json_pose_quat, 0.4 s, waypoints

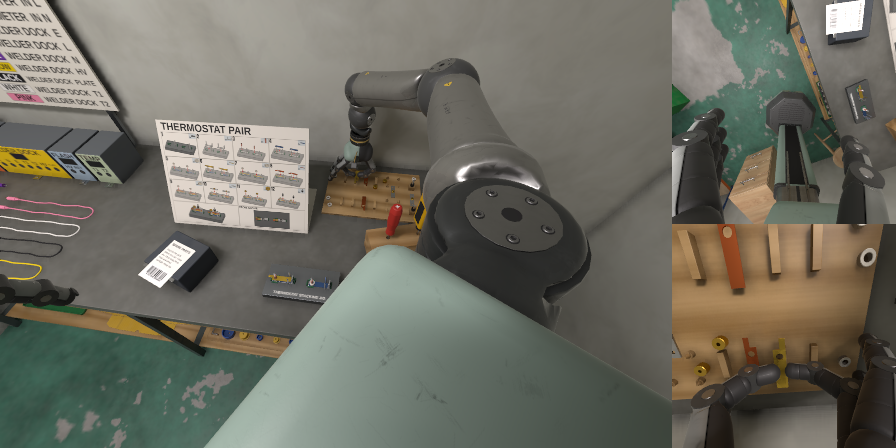R 481 -662 28, 1 0 -100, 86 51 1, 4, tips 0 -13 129, 23 86 140, 0 9 130, -23 86 141. L 398 102 403, 0 0 -100, 0 -100 0, 126, tips 0 76 145, 23 -74 147, 0 -74 147, -23 -74 147. Base. Head -52 52. Camera 101 -62 670, 38 -48 -79, -79 -62 0
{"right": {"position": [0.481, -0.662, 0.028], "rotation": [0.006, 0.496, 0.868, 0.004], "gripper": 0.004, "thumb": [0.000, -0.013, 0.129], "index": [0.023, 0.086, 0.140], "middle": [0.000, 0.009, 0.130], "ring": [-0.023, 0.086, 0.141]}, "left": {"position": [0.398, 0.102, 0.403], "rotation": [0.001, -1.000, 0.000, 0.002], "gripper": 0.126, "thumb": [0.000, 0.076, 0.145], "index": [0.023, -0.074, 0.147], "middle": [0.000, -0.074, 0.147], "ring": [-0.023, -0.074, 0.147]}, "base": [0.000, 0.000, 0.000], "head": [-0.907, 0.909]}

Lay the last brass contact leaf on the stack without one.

{"right": {"position": [0.473, -0.642, 0.075], "rotation": [0.005, 0.325, 0.946, 0.004], "gripper": 0.000, "thumb": [0.000, -0.011, 0.127], "middle": [0.000, 0.006, 0.128], "ring": [-0.023, 0.087, 0.141]}, "left": {"rotation": [0.000, -1.000, 0.000, 0.001]}}
